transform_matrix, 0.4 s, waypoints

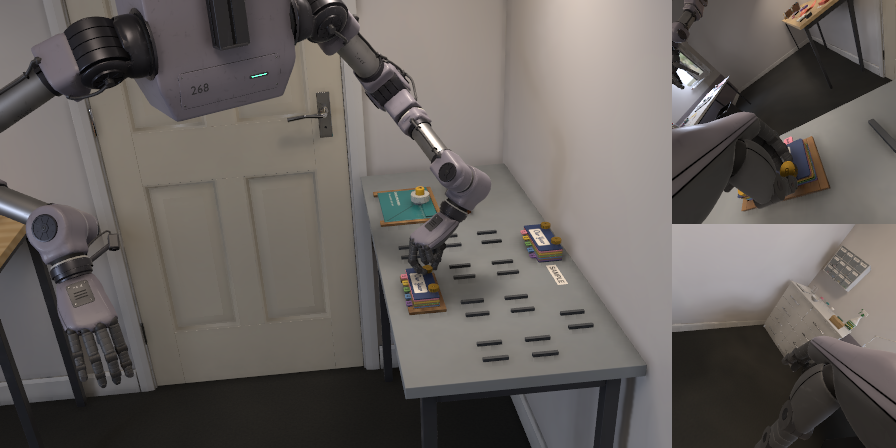R 304 -370 1028, 0 0 -100, 100 0 0, 96, tips 15 -12 123, 26 105 124, 5 106 125, -16 106 122, -40 102 103. L 166 386 849, 1 -1 -100, 25 97 0, 15, tips 15 -31 124, 22 -62 125, 5 -60 124, -12 -43 56, -28 -40 51. Base. Camera 1332 -520 1709, -78 45 -45, 53 84 -8
right matrix: 0.000 1.000 0.001 0.304 1.000 0.000 -0.001 -0.370 -0.001 0.001 -1.000 1.028; gripper: 0.096; thumb: 0.015 -0.012 0.123; index: 0.026 0.105 0.124; middle: 0.005 0.106 0.125; ring: -0.016 0.106 0.122; little: -0.040 0.102 0.103
left matrix: -0.968 0.252 0.011 0.166 0.252 0.968 -0.006 0.386 -0.012 -0.003 -1.000 0.849; gripper: 0.015; thumb: 0.015 -0.031 0.124; index: 0.022 -0.062 0.125; middle: 0.005 -0.060 0.124; ring: -0.012 -0.043 0.056; little: -0.028 -0.040 0.051
base: 0.000 0.000 0.000

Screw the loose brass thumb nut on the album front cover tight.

right matrix: 0.000 1.000 0.000 0.304 1.000 0.000 0.000 -0.370 0.000 0.000 -1.000 1.028
left matrix: -0.817 0.577 -0.001 0.166 0.577 0.817 0.000 0.386 0.001 0.000 -1.000 0.849; gripper: 0.016; thumb: 0.014 -0.031 0.124; index: 0.022 -0.064 0.125; middle: 0.005 -0.061 0.124; ring: -0.012 -0.042 0.056; little: -0.028 -0.041 0.051
